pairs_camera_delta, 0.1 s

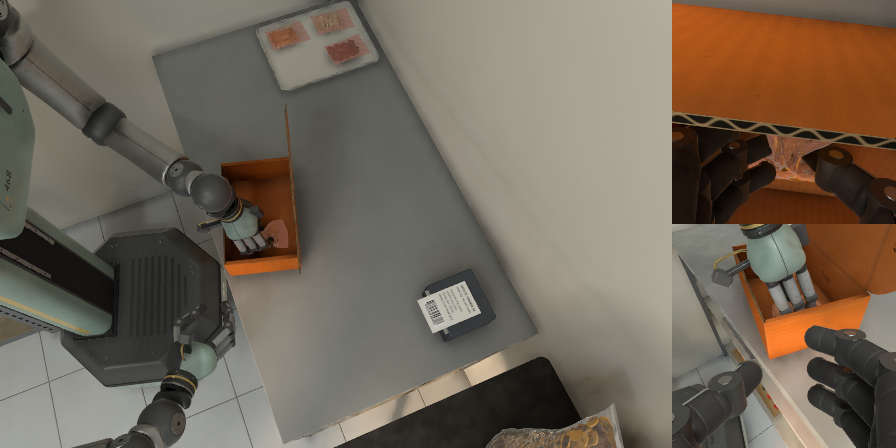R -243 177 1025, 19 -66 73, 98 17 -11, 30, tips 0 -24 144, 23 23 146, 0 23 146, -23 23 146. L -179 29 1219, 28 39 88, -12 -89 43, 16, tips 0 20 145, 23 -18 147, 0 -14 147, -23 -12 146. Base. Camera 1929, 0 -37 -93

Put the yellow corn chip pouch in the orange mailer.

R: position x=+0 y=+0 z=+0 rotation rx=+0.1 ry=+0.0 rz=+0.0 grip=+1 thumb thumb_x=+0 thumb_y=+0 thumb_z=+0 index index_x=+0 index_y=+0 index_z=+0 middle middle_x=+0 middle_y=+0 middle_z=+0 ring ring_x=+0 ring_y=+0 ring_z=+0 | L: position x=+0 y=+2 z=+5 rotation rx=-0.1 ry=+0.1 rz=+0.0 grip=-3 thumb thumb_x=+0 thumb_y=-2 thumb_z=-1 index index_x=+0 index_y=+1 index_z=-1 middle middle_x=+0 middle_y=+1 middle_z=+0 ring ring_x=+0 ring_y=+0 ring_z=+0 | base forward=+0 left=+0 turn_left=+0.0
